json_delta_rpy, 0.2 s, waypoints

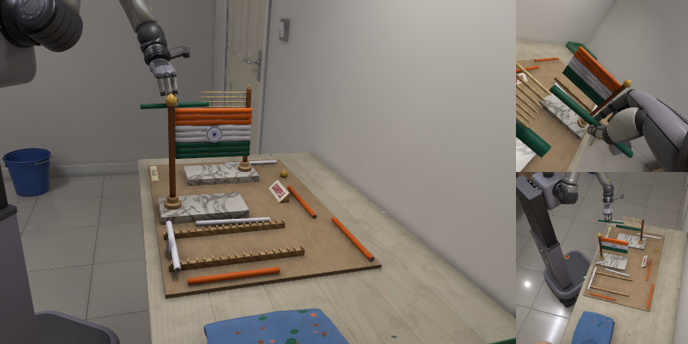R 230 -360 1033, -7 -26 -96, -79 -57 22, 2, tips 12 28 105, 13 49 106, 5 37 61, -9 34 54. Base. Camera -643 -846 1257, 89 26 -37, 31 -95 6

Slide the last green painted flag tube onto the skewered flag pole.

{"arm": {"position": {"x": 4.3, "y": 49.1, "z": -31.5}, "rotation": {"roll": 0.2, "pitch": 1.5, "yaw": -2.0}, "grip": 0.00, "thumb": {"thumb_x": 0.4, "thumb_y": 4.3, "thumb_z": -0.6}, "index": {"index_x": 0.2, "index_y": -3.1, "index_z": -0.9}, "middle": {"middle_x": -0.1, "middle_y": -0.3, "middle_z": 0.2}, "ring": {"ring_x": 0.0, "ring_y": 0.0, "ring_z": -0.1}}}
